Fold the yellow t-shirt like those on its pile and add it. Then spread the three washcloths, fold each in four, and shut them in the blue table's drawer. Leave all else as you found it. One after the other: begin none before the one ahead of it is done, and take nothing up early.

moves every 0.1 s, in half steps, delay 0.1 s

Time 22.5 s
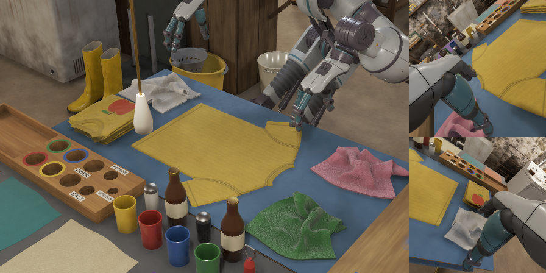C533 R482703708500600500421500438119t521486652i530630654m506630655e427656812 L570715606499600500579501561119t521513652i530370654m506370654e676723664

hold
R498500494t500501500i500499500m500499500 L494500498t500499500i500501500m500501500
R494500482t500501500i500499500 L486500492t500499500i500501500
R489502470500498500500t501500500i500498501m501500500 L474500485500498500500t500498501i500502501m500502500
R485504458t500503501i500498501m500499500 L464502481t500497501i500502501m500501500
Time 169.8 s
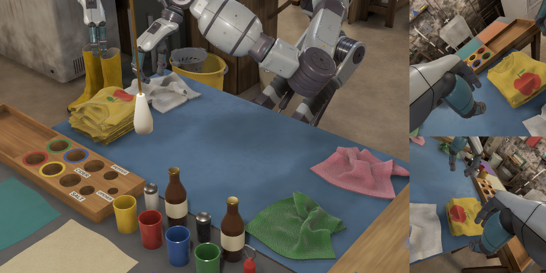C533 R408698694500600500511500401044t521526653i530590655m506591655e423673827 L456698642500600500576500565039t521472653i530412655m506412654e575699637

R486488514502510500500 L519492474500506500500
R494494508
hold
hold
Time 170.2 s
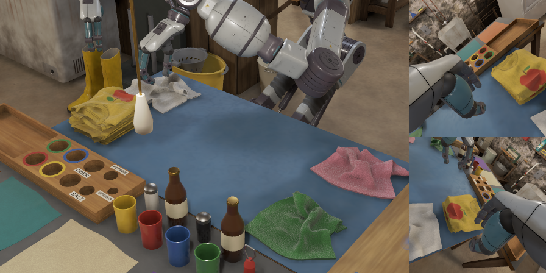C533 R406696696500600500507500400044t521526653i530590655m506591655e423672828 L458697639499600500578500563039t521472653i530412655m506412654e578699636

L500500500
Rt503501500i500503500
Rt528511499i501519500m500511503
Rt556538487i503547494m500540503
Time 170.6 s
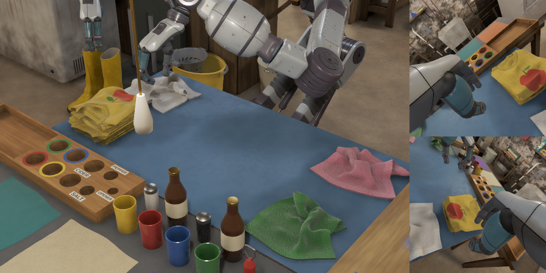C533 R406697696500600500507500400046t529528654i530595655m506593656e423672828 L458697639499600500578500563039t521472653i530412655m506412654e578699636

Rt562563467i506569477m500566493
Rt536577449i506563468m500580472
Rt496569449i504535477m501554474
Rt484543467i502513489m501526482
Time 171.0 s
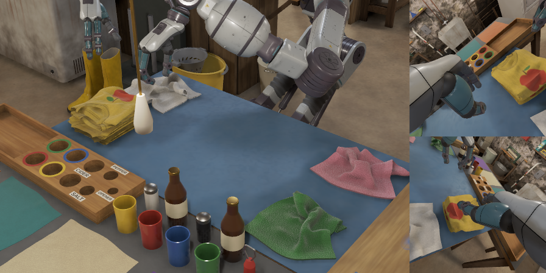C533 R406697696500600500507500400045t590608605i536670627m506679637e423672828 L458697639499600500578500563039t521472653i530412655m506412654e578698636

Rt486518486i501507492m500511489
Rt493505497
R502502496498498500500t495502500
R508506488496494498500
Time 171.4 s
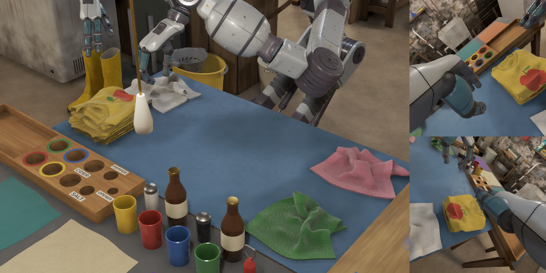C533 R407697696500600500508500400035t574627592i537677620m506689626e423672828 L458697639499600500578500563039t521472653i530412655m506412654e578698636

R514512480494490496500
R521516470490484496500
R527522465488480494500
R529528461488478492500
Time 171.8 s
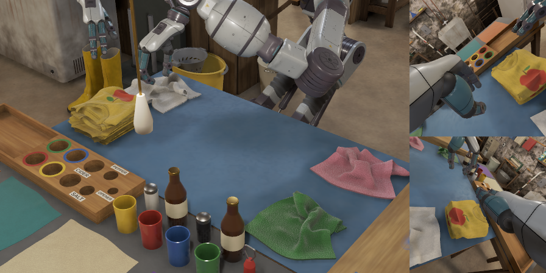C533 R411700690504600494518493402035t572628592i537677619m506689626e423677824 L458697639499600500578500563039t521472653i530412655m506412654e578698636

R529532461486476492500e505538474
R527536463486476492500e505538472
R525538467486476492500
R521540470486476492500
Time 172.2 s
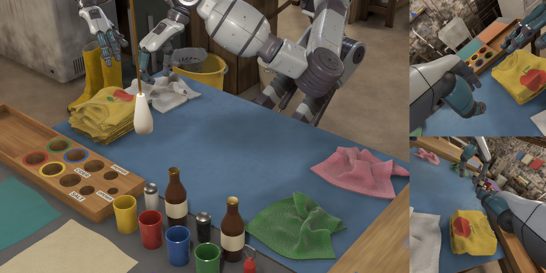C533 R418707682512598485535482408035t572628592i537677619m506689626e425686818 L458697639500600500578500563039t521472653i530412655m506412654e578699636

R519542472486476492500
R517546476486476492500
R514546478486476492500
R510548482486478494500
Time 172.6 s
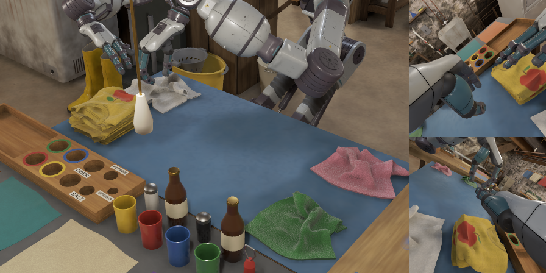C533 R422716676522595478550470419035t572628592i537677619m506689626e427697811 L458697639499600500578500563039t521472653i530412655m506412654e578699636

R508548484488478494500e515536468
R506550488488480494500e515532472
R504554490490482496500
R502558492490484498500 L500500500
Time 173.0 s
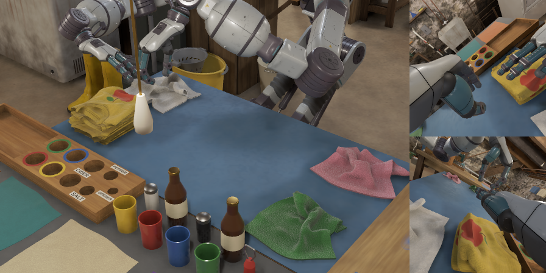C533 R424727673530592473560460430035t572628592i537677619m506689626e431705804 L458697639499600500578500563039t521472653i530412655m506412654e578698636

R502560494490486498500
R500560494490488498500
R500556496492490498500
R500542498494492500500e510516486
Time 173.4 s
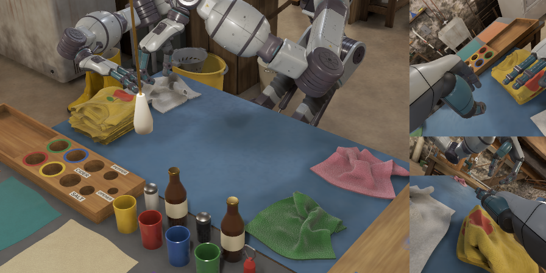C533 R424739672535589469565454440035t572628592i537677619m506689626e435713800 L458697639500600500578500563039t521472653i530412655m506412654e578698636

R500528500496494500500e504506492
R500514500
hold
hold
